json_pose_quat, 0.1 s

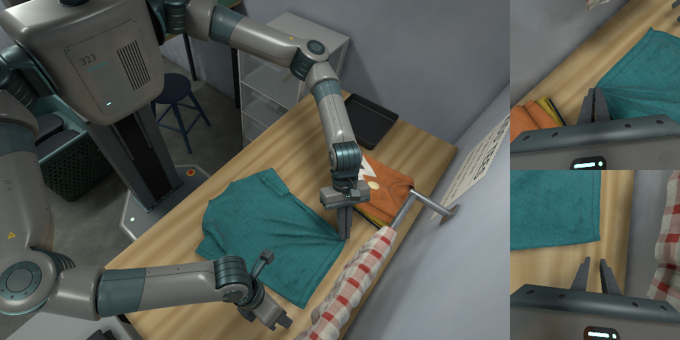R 808 -116 815, 45 19 -87, 89 -10 44, 24. L 807 186 812, 41 -25 -88, -59 -81 -4, 4. Base. Camera 822 -233 1608, -38 43 -82, 75 67 0
{"right": {"position": [0.808, -0.116, 0.815], "rotation": [0.090, 0.703, 0.666, 0.234], "gripper": 0.024}, "left": {"position": [0.807, 0.186, 0.812], "rotation": [0.056, 0.920, -0.305, 0.241], "gripper": 0.004}, "base": [0.000, 0.000, 0.000]}

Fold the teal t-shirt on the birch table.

{"right": {"position": [0.797, -0.119, 0.838], "rotation": [0.093, 0.699, 0.669, 0.234]}, "left": {"position": [0.806, 0.186, 0.812], "gripper": 0.006}}
